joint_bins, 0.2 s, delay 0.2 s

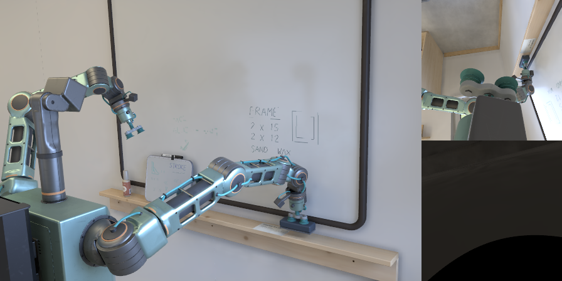R joints 113 12 10 39 18 -61 -26, 771 -351 1021, 23 6 -97, 3 -100 -6, 0. L joints 159 26 57 84 67 -62 51, 492 156 1340, 19 -37 -91, 93 -23 29, 40. Torso joints 656. Camera -584 -1061 1592, 77 62 -17, 62 -78 -4

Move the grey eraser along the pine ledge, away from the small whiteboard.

120 129 127 119 124 125 128 0 128 128 128 128 128 128 128 255 128
